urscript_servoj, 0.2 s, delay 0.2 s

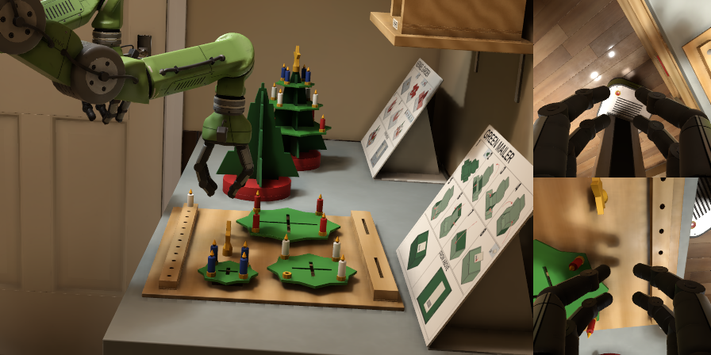R joints -9 10 36 52 138 124 2, 553 -116 106, -3 1 -100, -81 58 3, 24, tips 18 -20 147, 18 20 147, -18 19 147, -18 -19 147. L joints 0 -30 76 66 121 146 -129, 440 200 194, -1 1 -100, 35 -94 -1, 26, tips 18 21 146, 18 -21 147, -18 -21 147, -18 21 147. Torso joints 819. Base. Camera -269 -1545 578, 52 81 -26, 85 -53 6
servoj([-0.1619, 0.1831, 0.6283, 0.9061, 2.4040, 2.1679, 0.0331]) # right
rq_move(207) # right
set_thumb([0.018, -0.020, 0.147]) # right
set_index([0.018, 0.020, 0.147]) # right
set_middle([-0.018, 0.019, 0.147]) # right
set_ring([-0.018, -0.019, 0.147]) # right
servoj([0.0025, -0.5242, 1.3229, 1.1483, 2.1127, 2.5460, -2.2429]) # left
rq_move(202) # left
set_thumb([0.018, 0.021, 0.146]) # left
set_index([0.018, -0.021, 0.147]) # left
set_middle([-0.018, -0.021, 0.147]) # left
set_ring([-0.018, 0.021, 0.147]) # left
set_torso([0.819])
set_base([0.000, 0.000, 0.0000])

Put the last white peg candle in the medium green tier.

servoj([-0.3552, 0.3041, 0.5034, 0.8549, 2.4558, 2.0547, 0.2493]) # right
rq_move(206) # right
set_thumb([0.018, -0.021, 0.147]) # right
set_middle([-0.018, 0.020, 0.147]) # right
set_ring([-0.018, -0.020, 0.146]) # right
servoj([0.0029, -0.5238, 1.3224, 1.1482, 2.1136, 2.5459, -2.2429]) # left
